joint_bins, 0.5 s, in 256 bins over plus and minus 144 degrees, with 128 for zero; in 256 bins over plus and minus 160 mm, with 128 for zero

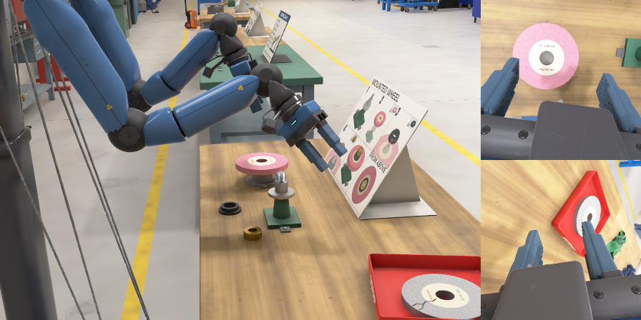R joints -4 19 94 -28 -78 -52, 667 -272 191, 57 -42 -70, 57 -42 71, 49. L joints -15 16 117 0 -111 9, 539 94 230, 36 -10 -93, -12 -99 6, 94. Torso joints 802. Base. Camera 412 -1431 597, 5 94 -33, 100 -6 -3

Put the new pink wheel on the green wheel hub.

128 128 128 128 128 128 132 128 128 128 128 128 128 255 128 106 189 128
